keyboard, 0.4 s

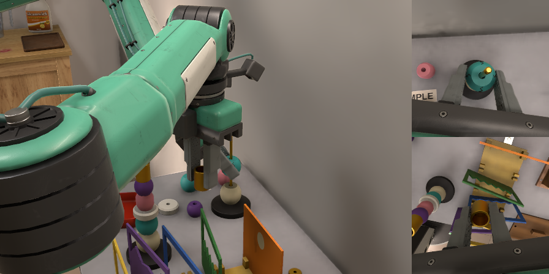R -12 393 677, -1 100 -1, 72 0 -70, 23. L 37 496 890, 57 82 7, 12 0 -99, 36. Camera 590, -1 44 90, 100 2 0

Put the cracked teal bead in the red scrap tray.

R> x23 L> a2 r76 x6
